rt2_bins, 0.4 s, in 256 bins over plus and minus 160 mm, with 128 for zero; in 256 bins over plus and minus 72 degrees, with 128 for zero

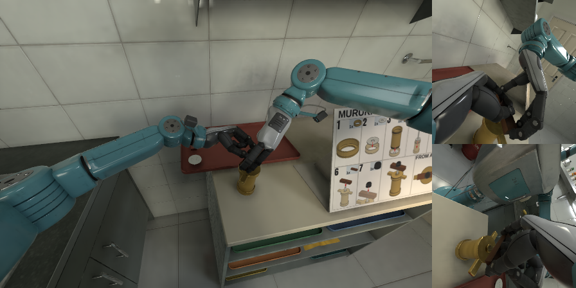R 470 -172 151, 25 28 -93, -76 66 0, 80, tips 16 0 126, 24 91 128, 5 99 126. L 475 -165 162, -67 -66 -34, -70 71 0, 8, tips 16 -30 125, 15 -62 125, 7 -45 63. Base. Head -10 40. Camera 183 -15 456, 75 -13 -64, -17 -98 0

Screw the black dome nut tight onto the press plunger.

0 128 128 128 128 128 128 82 128 128 128 128 128 128 128 128 128 129 128 128 128 128 120 255 128 128 128 128 128 128 128 128 128 128 128 128 128 128
